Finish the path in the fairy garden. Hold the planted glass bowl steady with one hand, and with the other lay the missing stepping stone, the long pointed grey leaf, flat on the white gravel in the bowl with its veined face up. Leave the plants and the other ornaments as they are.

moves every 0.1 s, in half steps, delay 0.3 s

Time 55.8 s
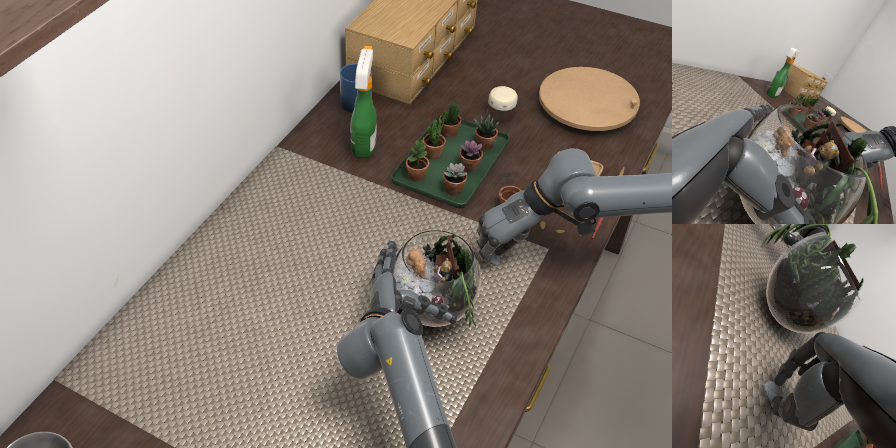C546 R569795519486596523408496462003t517534622i525562624m506545565r487542558e684744503 L534778485579542544548500413096t523534611i533357597m506347601r478356597e543766360

hold
hold
hold
hold
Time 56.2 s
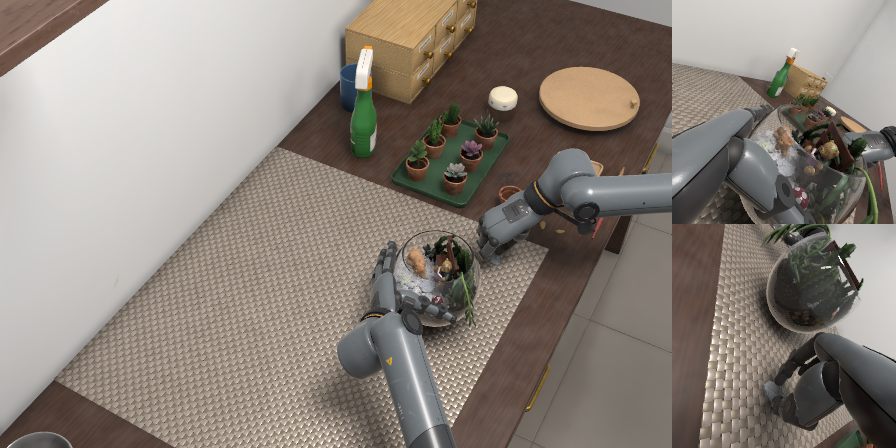C546 R569795519486596523408496462003t517534622i525562624m506545565r487542558e684744503 L534778485579542544548500413096t523534611i533357597m506347601r478356597e543766360

hold
hold
hold
hold
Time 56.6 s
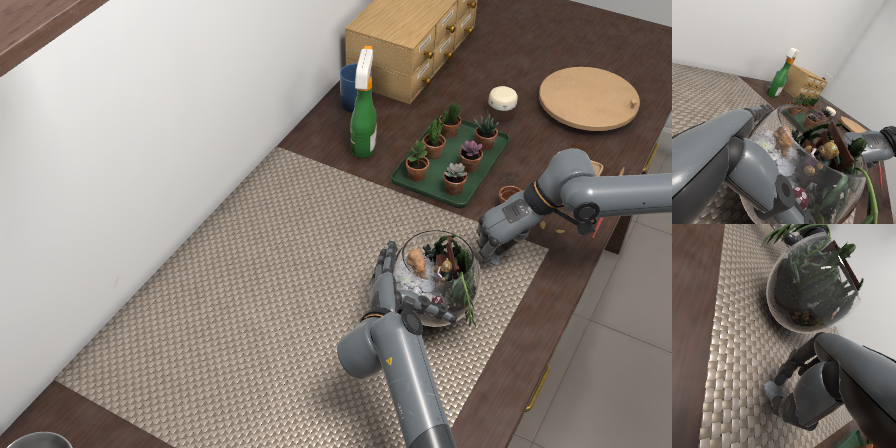C546 R569795520486596523408496462003t517534622i525562624m506545565r487542558e684744503 L534778485579542544548500413096t523534611i533357597m506347601r478356597e543766360

hold
hold
hold
hold
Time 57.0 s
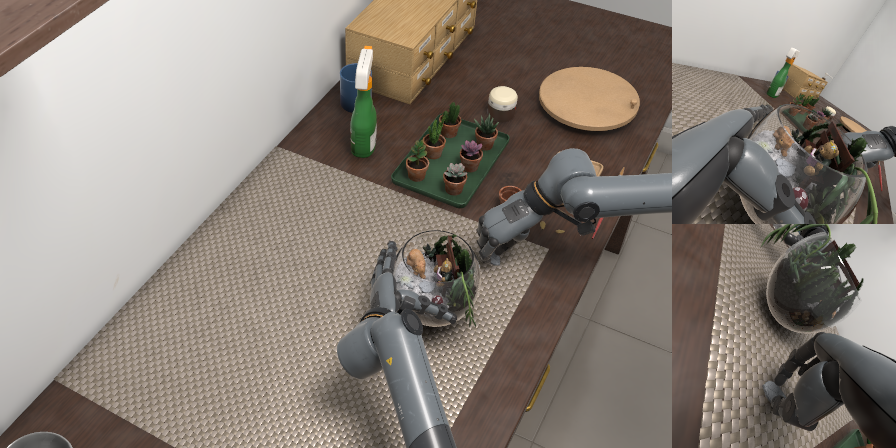C546 R569795520486596523408496462003t517534622i525562624m506545565r487542558e684744503 L534778485579542544548500413096t523534611i533357597m506347601r478356597e543766360

hold
Lt499500500
hold
hold
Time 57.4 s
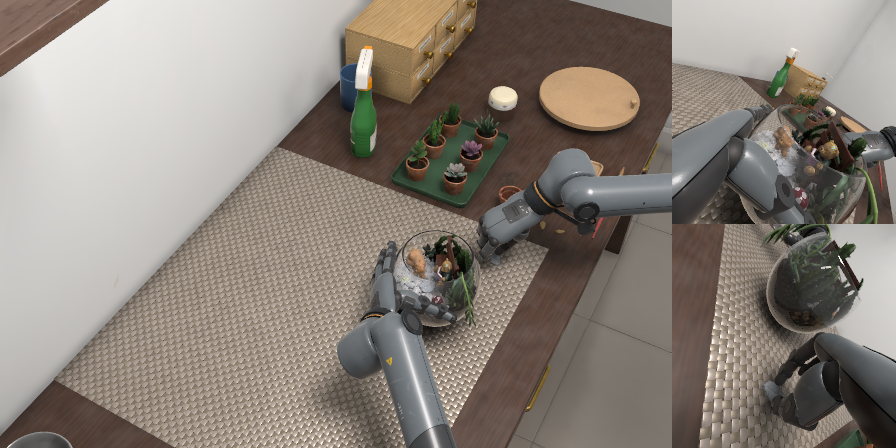C546 R569795520486596523408496462003t517534622i525562624m506545565r487542558e684744503 L534778485579542544548500413096t523534611i533357597m506347601r478356597e543766360

hold
hold
hold
hold
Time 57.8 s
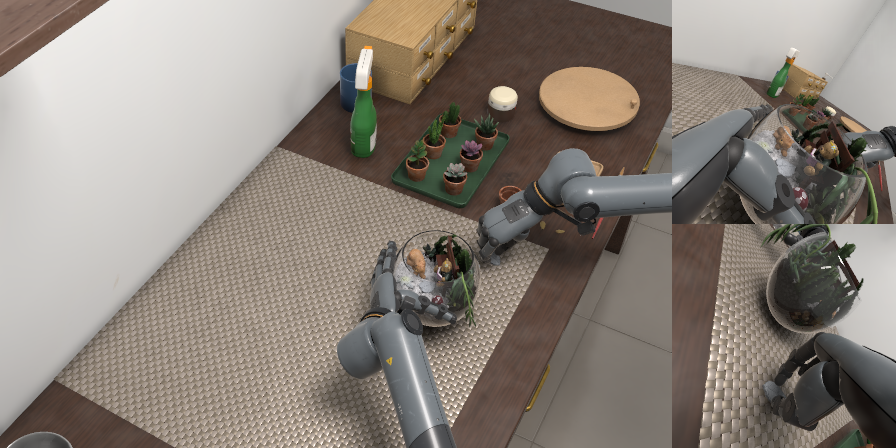C546 R569795520486596523408496462003t517534622i525562624m506545565r487542558e684744503 L534778485579542544548500413096t522534611i533357597m506347601r478356597e543766360

hold
hold
hold
hold
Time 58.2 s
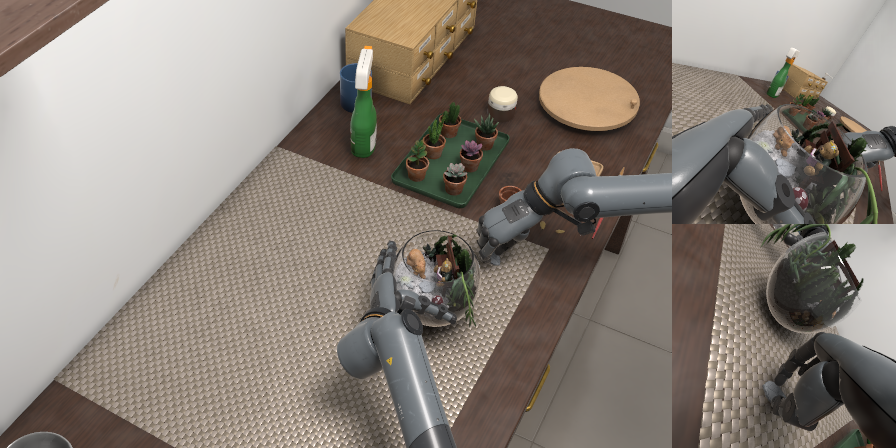C546 R569795520486596523408496462003t517534622i525562624m506545565r487542558e684744503 L534778485579542544548500413096t522534611i533357597m506347601r478356597e543766360

hold
R503502501
R503496501
R501492502
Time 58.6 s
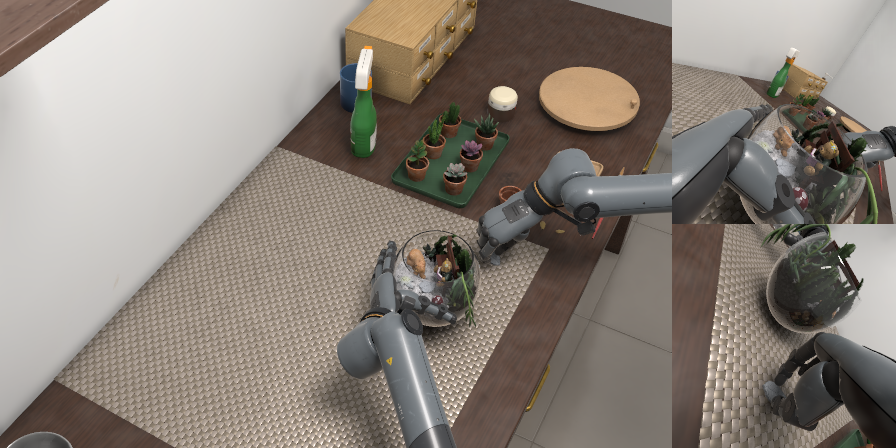C546 R569795520486596523408496462003t517534622i525562624m506545565r487542558e684744503 L534778485579542544548500413096t522534611i533357597m506347601r478356597e543766360

R500486500
R500482500 Lt500499501
R500482500t500496502i500504502m500499510r500498509
R500480500t500499502i500501502
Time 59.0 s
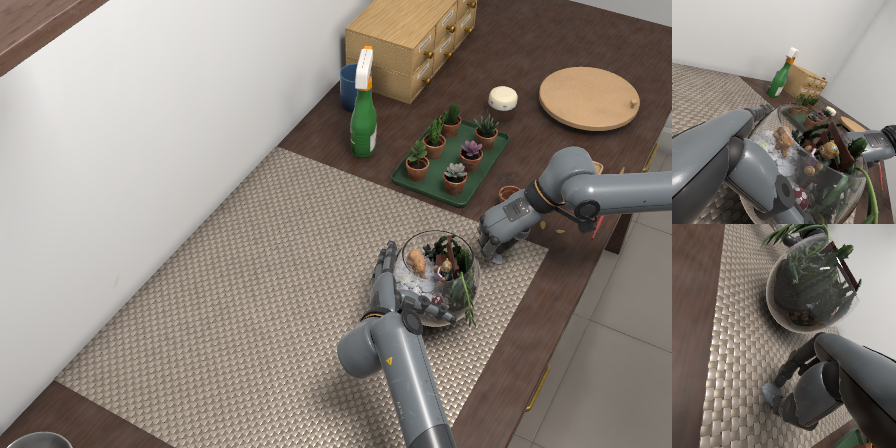C546 R569794520487597522408496462001t517535622i525559623m506545565r487542558e684743503 L534778485579542544548500413096t522534611i533357597m506347601r478356597e543766360

R500478500t500500502 Lt500498501
R500474500t500504500i500496500 Lt500498502
R500468500t500505500i500495500
R500476500t500505500i500495500
